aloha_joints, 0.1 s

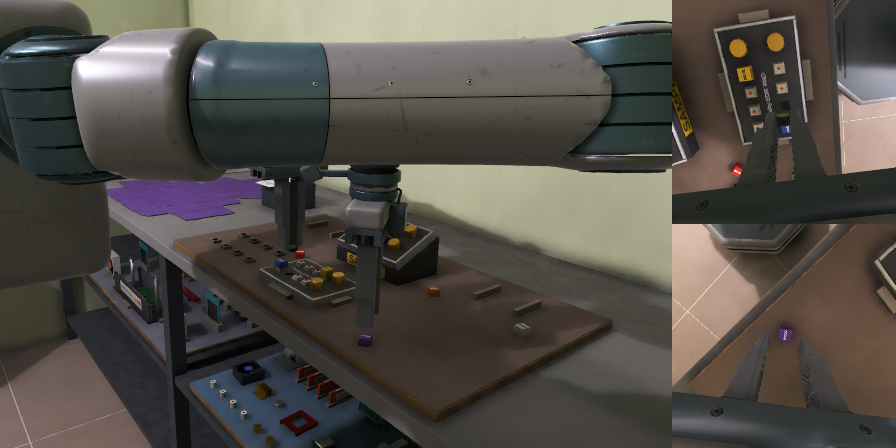R joints 96 50 -103 136 -94 81 -43, 429 -218 66, 0 0 -100, 78 62 0, 35. L joints 90 22 -89 121 90 -91 9, 463 34 97, 0 0 -100, -100 0 0, 15. Torso joints 662. Base. Camera -46 -742 397, 60 75 -28, 79 -61 3
[1.564, 0.389, -1.560, 2.116, 1.565, -1.584, 0.159, 0.11, 1.670, 0.871, -1.797, 2.377, -1.640, 1.420, -0.742, 0.27, 0.662, 0.000, 0.000, 0.000]

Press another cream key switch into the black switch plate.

[1.563, 0.380, -1.559, 2.113, 1.568, -1.584, 0.167, 0.06, 1.670, 0.871, -1.797, 2.377, -1.640, 1.420, -0.741, 0.27, 0.662, 0.000, 0.000, 0.000]
